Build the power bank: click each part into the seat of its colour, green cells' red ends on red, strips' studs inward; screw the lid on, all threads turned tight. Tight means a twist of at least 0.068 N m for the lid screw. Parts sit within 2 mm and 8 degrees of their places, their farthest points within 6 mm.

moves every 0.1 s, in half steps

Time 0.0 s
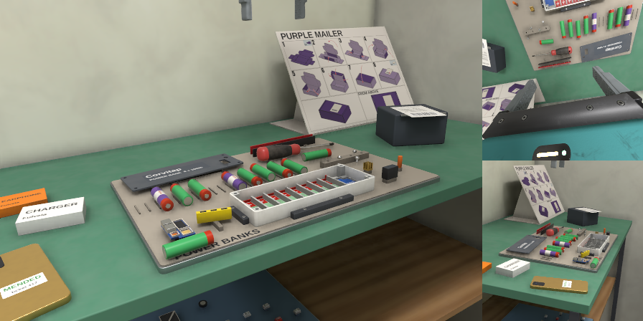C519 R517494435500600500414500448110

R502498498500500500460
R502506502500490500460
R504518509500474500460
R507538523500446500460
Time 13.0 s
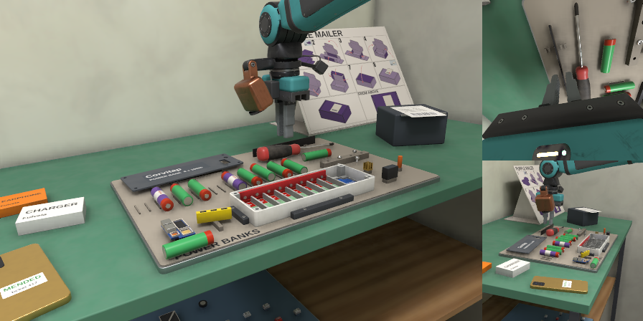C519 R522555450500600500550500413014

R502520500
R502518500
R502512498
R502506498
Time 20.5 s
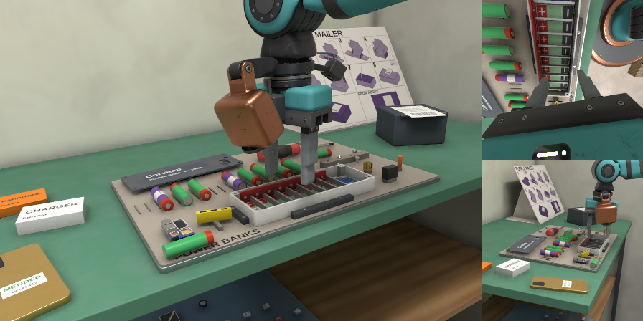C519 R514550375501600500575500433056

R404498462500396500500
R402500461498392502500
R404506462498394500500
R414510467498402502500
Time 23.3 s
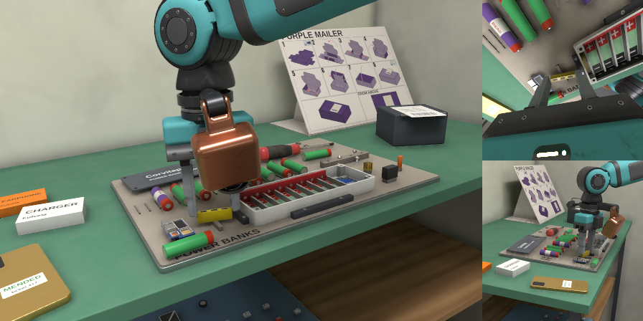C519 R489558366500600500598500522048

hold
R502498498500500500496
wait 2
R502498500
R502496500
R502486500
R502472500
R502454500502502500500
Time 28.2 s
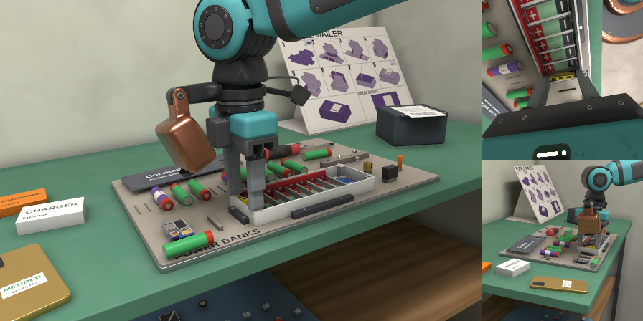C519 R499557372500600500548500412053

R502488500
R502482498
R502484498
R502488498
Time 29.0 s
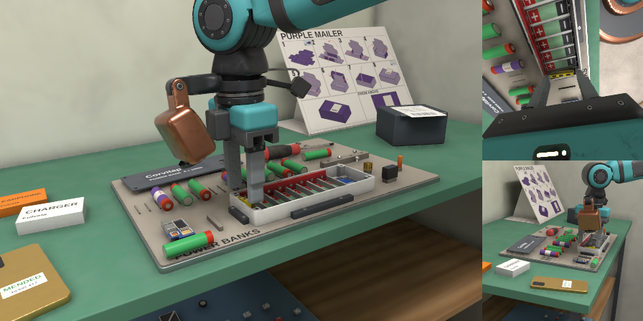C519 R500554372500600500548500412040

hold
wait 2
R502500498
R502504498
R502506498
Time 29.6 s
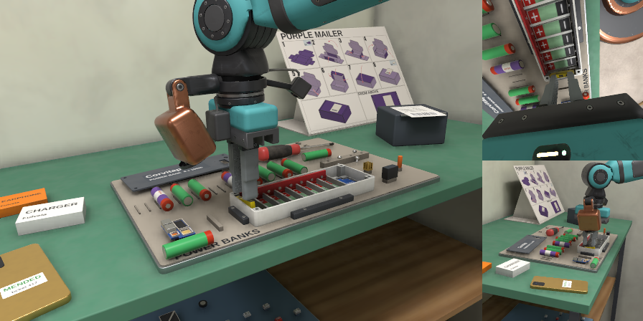C519 R500555371500600500548500412020

R502508500
R500508500
R500508500
R500508498
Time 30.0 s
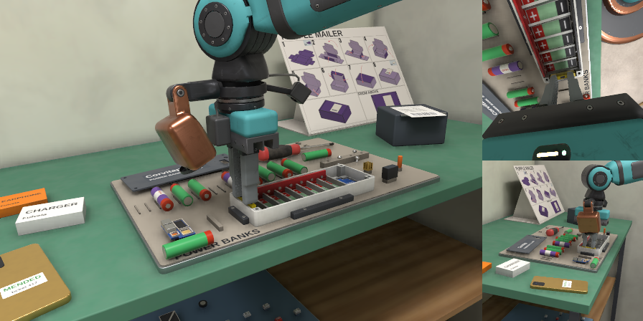C519 R499556372500600500548500412020

R502508498
R502508498
R502508500
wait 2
R502504500
R504498499
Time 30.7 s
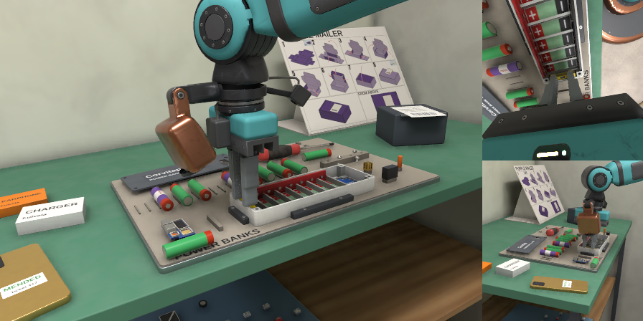C519 R499557371500600500548500412020

R506498501
R511496504
R511498504
R509498502
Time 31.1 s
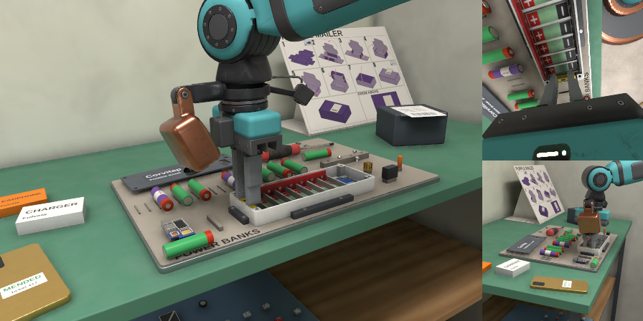C519 R501557372500600500548500412020

R506502501
R504504499
R502506500
R502508500
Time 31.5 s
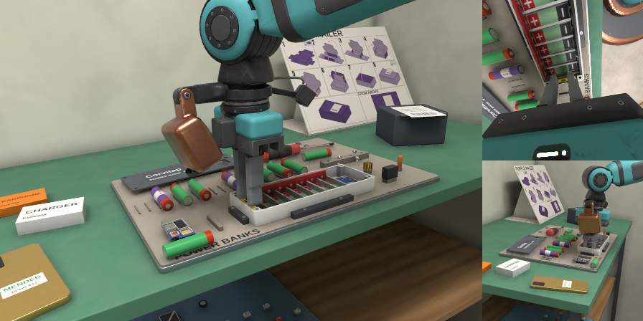C519 R501557372499600500548501412020

R502510500
R502512500
R502512498
R502512500
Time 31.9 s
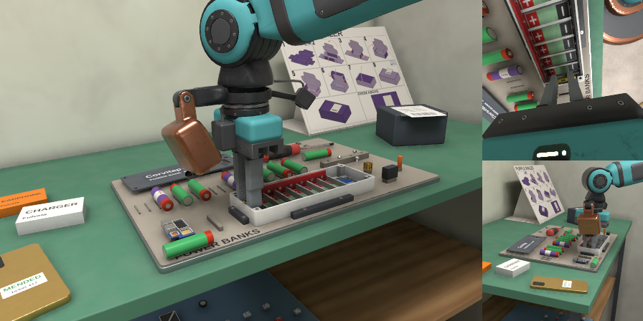C519 R501558372499600500548500412020

R504514499
R504518499
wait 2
R504504499
R502490500
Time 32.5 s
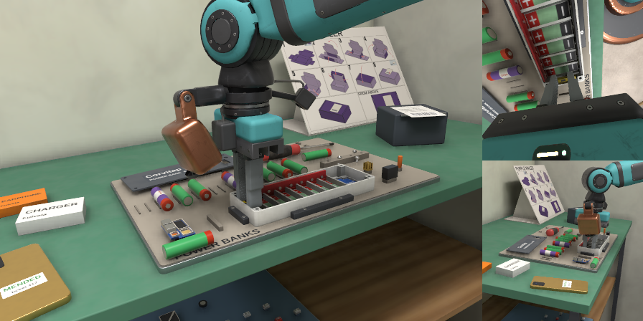C519 R501558372499600500548500412020

R502470500502504498500
R498452502502510498503
R486452513503534495500
R473468526507562493500
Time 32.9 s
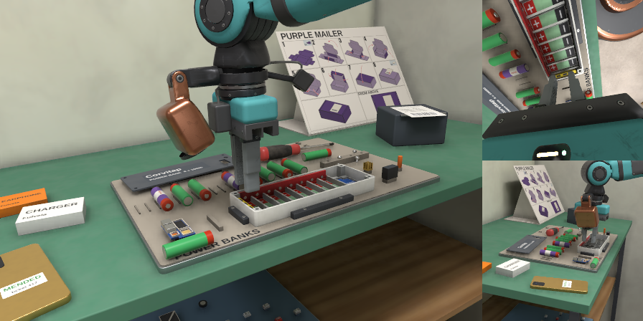C519 R500551374501600501537500407023

R457484541510592490500
R453494548514608489500
R449496551518616490500
R447498552521618492500
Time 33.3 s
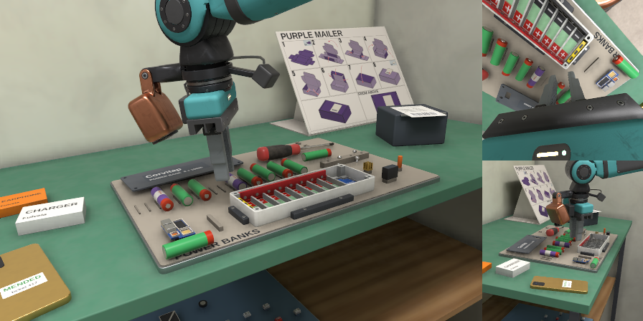C519 R491550382510599506474508404023

R447498552523618493500
R451500549525614495500
R457510541524596497500
R468520531520574498500
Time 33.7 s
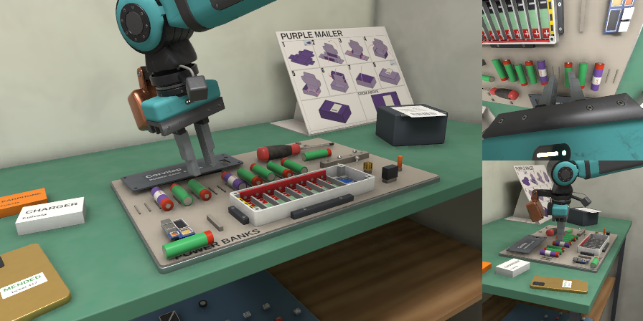C519 R482552391519598510422521441023

R483528518512544500500
R493526507
R502518502
hold
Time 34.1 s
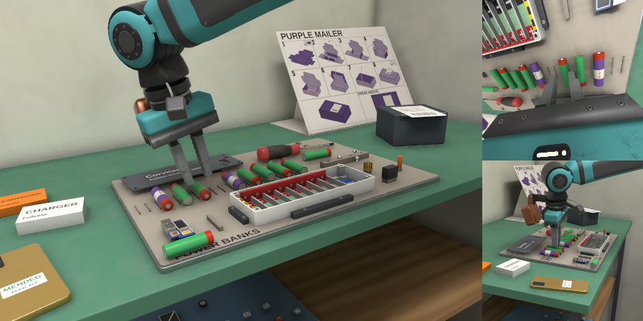C519 R481556392520597511415523453023

R502500500
R502498500500500500500
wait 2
R502506500
R502514500
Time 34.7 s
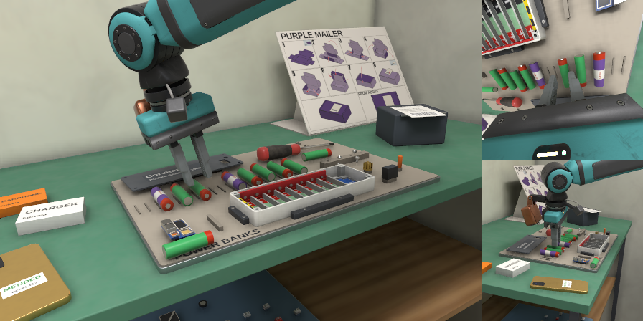C519 R481556392520597511415523453023

R502520500
R502520500
R502514498
R502508498
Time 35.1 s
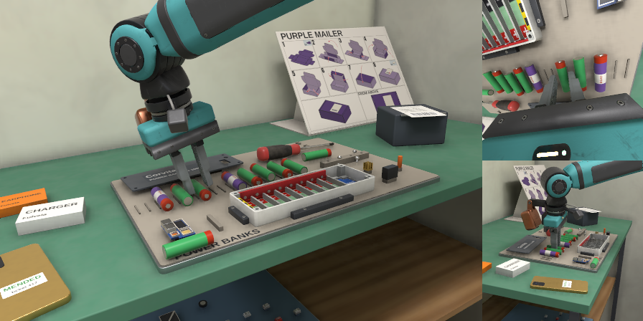C519 R481560392521597511415523453023

R502502500
hold
R502498500500500500477
hold
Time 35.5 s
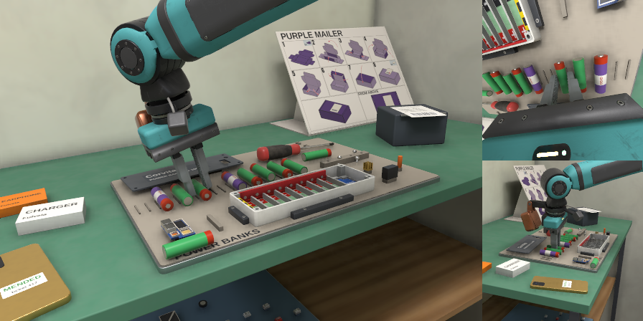C519 R481561392521597511415523453017

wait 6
R504496499
hold
hold
R502484500
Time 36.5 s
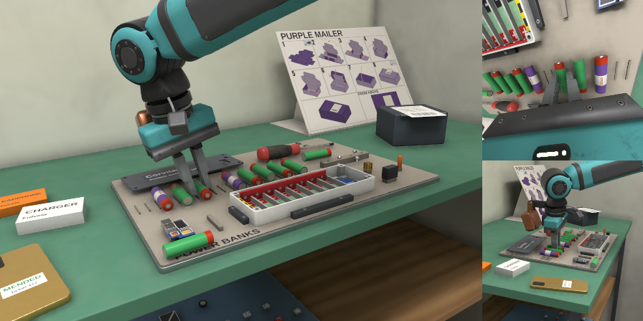C519 R481561392521597511415523453016

R502468500
R502448500
R504438499500494500500
R509444494494474501500
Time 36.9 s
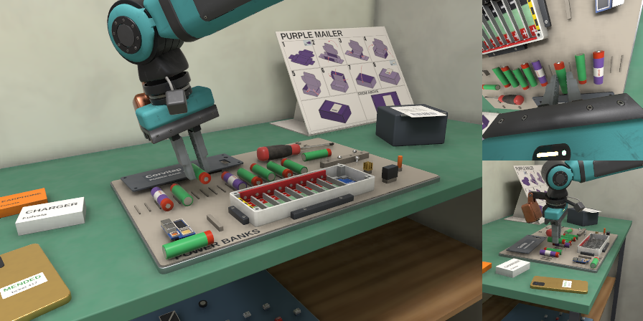C519 R481552392520597511416523451016

R514456489488450500500
R523476481480420502500
R528488478476398505500
R534496475475384507500
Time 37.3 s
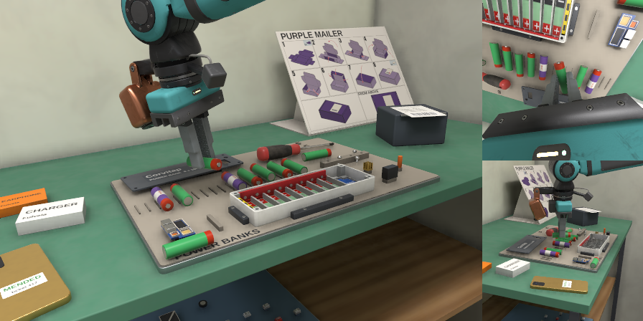C519 R484549389514599508449514415016

R534496475477378509500
R533496473480376510500
R533498473482376512500
R533498473486376513500
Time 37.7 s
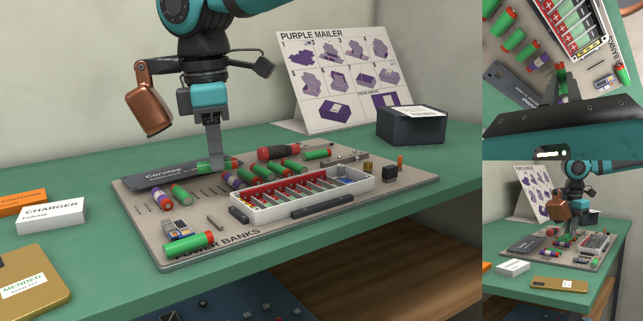C519 R490548385503600502521502402016

R531498473489378515500
R532496475493380516500
R532498475495382517500
R532498475500382518500
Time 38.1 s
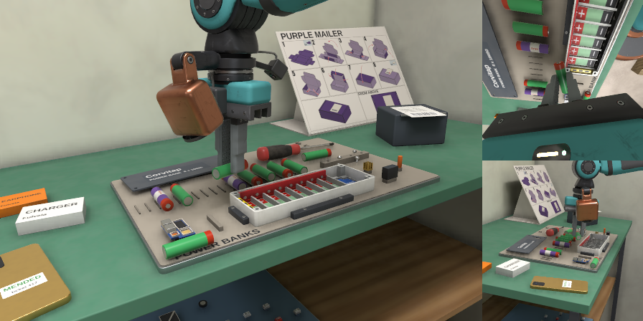C519 R495548380493600497581504441016

R531498473502380520500
R531496473504380522500
R532498475507382523500
R528504478509392523500
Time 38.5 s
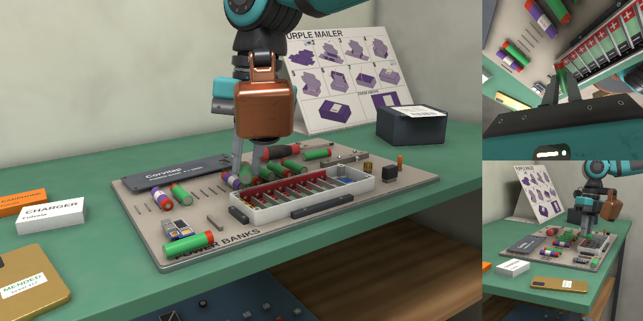C519 R501548376484598491598517509016

R524514479510406520500
R517522484507434515500
R512526489506462507500
R505520497
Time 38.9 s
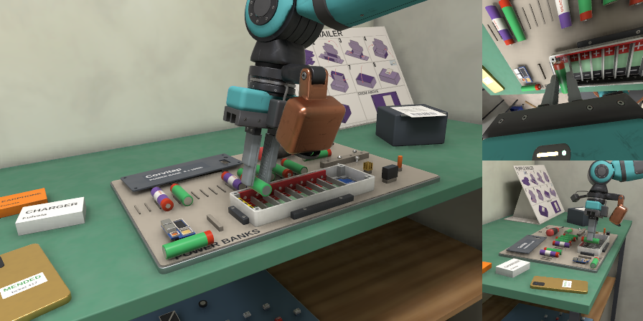C519 R503552374479597489586524546016

hold
hold
hold
R502500498
R502510498
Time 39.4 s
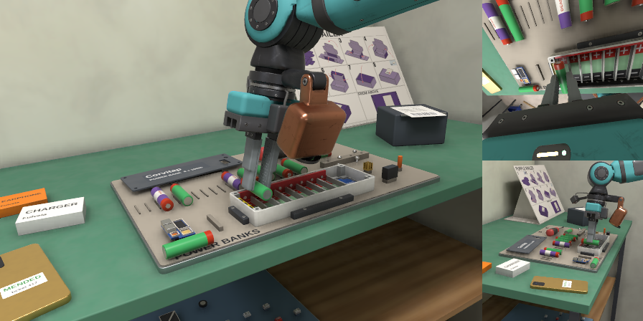C519 R503554374480597489586523546016

R500520498
R500526498
R500522498
R502516498
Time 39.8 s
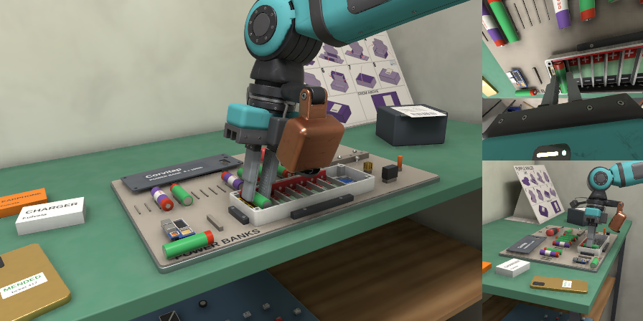C519 R503558374480597489586523546016

R502508498500498502510
R502504500500498502506
hold
R500498498500500500500
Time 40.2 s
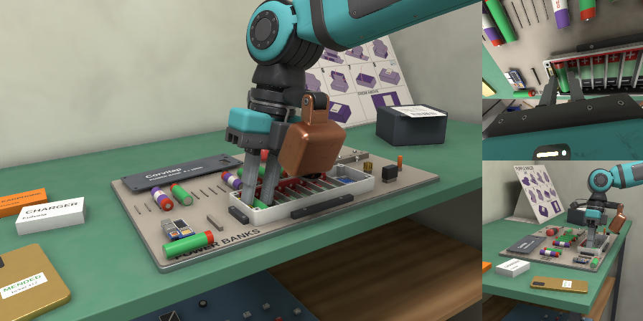C519 R503559374479597489585524547022

R502496498
R504488499
R507482503
R516480507
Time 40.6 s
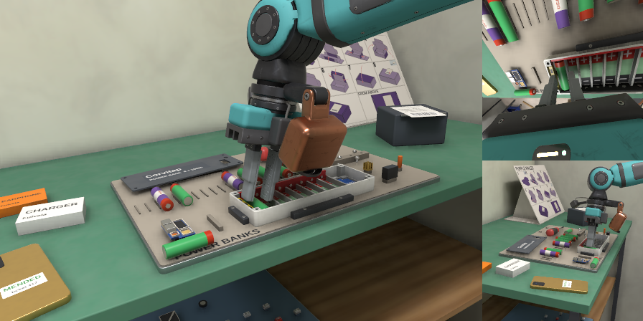C519 R504557374479597489585524547022

R523488512
R522500510
R514510507
R507516503
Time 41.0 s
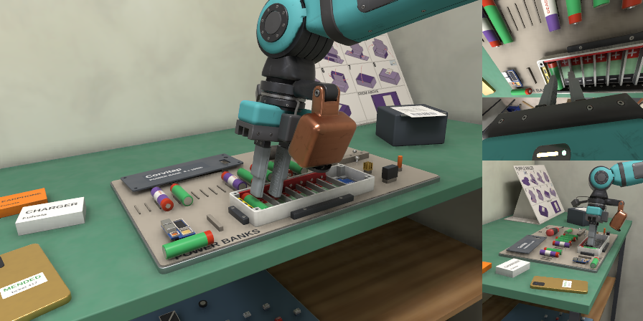C519 R507557376479597489585524547022

R502518500
R502518498
R500516498
hold
